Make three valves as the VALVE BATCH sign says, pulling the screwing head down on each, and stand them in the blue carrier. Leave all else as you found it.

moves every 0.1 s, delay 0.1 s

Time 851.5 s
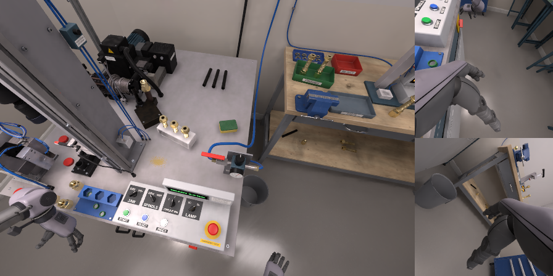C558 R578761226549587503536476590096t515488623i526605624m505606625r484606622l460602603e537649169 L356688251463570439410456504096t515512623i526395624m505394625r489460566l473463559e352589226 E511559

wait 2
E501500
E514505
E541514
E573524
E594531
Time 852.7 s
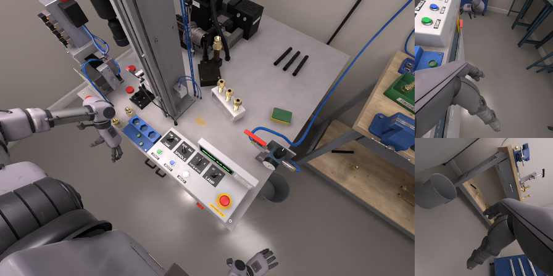C568 R563759192545587480574476563096t515488623i526605624m505606625r484606622l460602603e501648161 L379687317439570463422457546096t515512623i526395624m505394625r489460566l473463559e364588297 E538568

hold
hold
hold
hold
R499500498500496499500 L504497511502496497500t500493502i499505501m500503500
R498499495500491498500 L509494524503491494500t500490502i499509501m500507500
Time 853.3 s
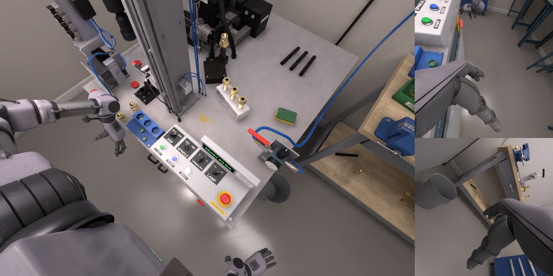C568 R562759191545587480575476562096t515488623i526605624m505606625r484606622l460602603e499647161 L381686320439571464423457547096t515512623i526395624m505394625r489460566l473463559e365588300 E540568

R497498493500486498500 L513489538505487491500t500487502i499511501m500510500
R497498491500483498500 L515488544508484488500t500490500i499510500m500511500
R497498488500480500500 L517486551511482486500i499510500m500511500
R497497488501479503500 L518485553512482484500i499511500m500511500
R496497484499478509500 L519485554515482482500t500512498i500504500m500511500
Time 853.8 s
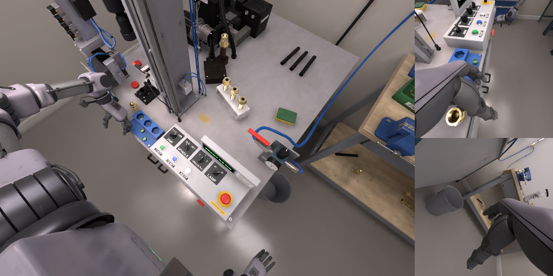C568 R561758187550586494553475581096t515488623i526605624m505606625r484606622l460602603e499646157 L390680343466586462406470518071t515496625i524412626m505409625r489460566l473463559e368586305 E540568

R495498482495481515500 L518487551516483483500i500504500m500505500
R497501483489491519500 L516489549518485485500i500503500m500505500
R501503486484501521500 L515492546519487488500t500485501i500504500r500500499l500500499
R501502490482506522500 L511498537519490493500t500498500i500500499m500501500r500499500l500499500
R498500491481508522500 L508505526517493497500t500497500i500501500m500501500l500500501
